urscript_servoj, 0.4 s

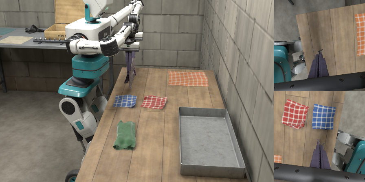R joints 100 30 -83 121 104 -96 -8, 330 -80 170, 0 1 -100, -98 -17 0, 2. L joints 129 47 -109 137 116 -79 2, 285 165 170, 0 0 -100, 98 18 0, 2. Torso joints 334. Base. Camera 914 -1910 876, -25 88 -41, 96 28 0
servoj([1.7535, 0.5277, -1.4405, 2.1136, 1.8235, -1.6718, -0.1354]) # right
rq_move(251) # right
servoj([2.2583, 0.8279, -1.9093, 2.3824, 2.0264, -1.3843, 0.0385]) # left
rq_move(251) # left
set_torso([0.334])
set_base([0.000, 0.000, 0.0000])

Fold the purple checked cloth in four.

servoj([1.6918, 0.4943, -1.4844, 2.0014, 1.8012, -1.6748, -0.2288]) # right
rq_move(248) # right
servoj([2.1601, 0.8231, -1.9578, 2.2977, 1.9875, -1.3693, -0.0400]) # left
rq_move(255) # left
set_base([0.000, 0.000, 0.0003])
